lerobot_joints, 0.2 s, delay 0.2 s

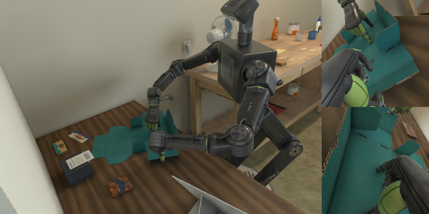R joints 60 33 -79 88 81 -48 -27, 481 -44 14, 1 1 -100, 28 96 1, 68, tips 15 -11 123, 16 100 125, 6 44 74, -10 40 66, -21 39 60. L joints 56 50 -66 80 111 -66 -72, 482 209 53, 0 -12 -99, -4 99 -12, 27, tips 15 -18 106, 16 -76 107, 6 -43 75, -10 -40 66, -22 -39 59. Torso joints 408. Base. Camera 520 1039 778, -6 -87 -49, -99 12 -10
{"right_j1.pos": 59.9, "right_j2.pos": 32.9, "right_j3.pos": -79.2, "right_j4.pos": 87.8, "right_j5.pos": 81.0, "right_j6.pos": -48.1, "right_j7.pos": -26.7, "right_grip.pos": 71, "right_thumb_x.pos": 15.2, "right_thumb_y.pos": -10.9, "right_thumb_z.pos": 122.8, "right_index_x.pos": 15.6, "right_index_y.pos": 100.4, "right_index_z.pos": 125.5, "right_middle_x.pos": 6.0, "right_middle_y.pos": 43.5, "right_middle_z.pos": 74.4, "right_ring_x.pos": -9.7, "right_ring_y.pos": 40.1, "right_ring_z.pos": 66.4, "right_little_x.pos": -21.2, "right_little_y.pos": 39.0, "right_little_z.pos": 59.8, "left_j1.pos": 56.2, "left_j2.pos": 49.7, "left_j3.pos": -65.5, "left_j4.pos": 79.9, "left_j5.pos": 111.2, "left_j6.pos": -66.1, "left_j7.pos": -72.1, "left_grip.pos": 28, "left_thumb_x.pos": 15.5, "left_thumb_y.pos": -17.7, "left_thumb_z.pos": 106.3, "left_index_x.pos": 16.4, "left_index_y.pos": -76.0, "left_index_z.pos": 107.3, "left_middle_x.pos": 6.3, "left_middle_y.pos": -43.5, "left_middle_z.pos": 74.6, "left_ring_x.pos": -9.9, "left_ring_y.pos": -40.2, "left_ring_z.pos": 66.4, "left_little_x.pos": -21.6, "left_little_y.pos": -39.1, "left_little_z.pos": 59.5, "t1.pos": 408.1, "forward.pos": 0.0, "left.pos": 0.0, "turn_left.pos": 0.0}

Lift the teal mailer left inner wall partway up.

{"right_j1.pos": 59.1, "right_j2.pos": 32.0, "right_j3.pos": -80.5, "right_j4.pos": 86.0, "right_j5.pos": 80.0, "right_j6.pos": -48.3, "right_j7.pos": -26.8, "right_grip.pos": 55, "right_thumb_x.pos": 15.8, "right_thumb_y.pos": -5.8, "right_thumb_z.pos": 123.8, "right_index_x.pos": 16.5, "right_index_y.pos": 89.9, "right_index_z.pos": 127.9, "right_middle_x.pos": 6.0, "right_middle_y.pos": 43.7, "right_middle_z.pos": 75.0, "right_ring_x.pos": -9.8, "right_ring_y.pos": 40.0, "right_ring_z.pos": 66.8, "right_little_x.pos": -21.0, "right_little_y.pos": 39.0, "right_little_z.pos": 59.9, "left_j1.pos": 51.8, "left_j2.pos": 49.4, "left_j3.pos": -62.2, "left_j4.pos": 73.1, "left_j5.pos": 116.9, "left_j6.pos": -67.9, "left_j7.pos": -82.3, "left_grip.pos": 28, "left_thumb_x.pos": 15.9, "left_thumb_y.pos": -18.3, "left_thumb_z.pos": 106.3, "left_index_x.pos": 16.4, "left_index_y.pos": -76.2, "left_index_z.pos": 107.3, "left_middle_x.pos": 6.3, "left_middle_y.pos": -43.5, "left_middle_z.pos": 74.7, "left_ring_x.pos": -10.0, "left_ring_y.pos": -40.2, "left_ring_z.pos": 66.5, "left_little_x.pos": -21.3, "left_little_y.pos": -39.1, "left_little_z.pos": 59.5, "t1.pos": 407.4, "forward.pos": 0.0, "left.pos": 0.0, "turn_left.pos": 0.0}
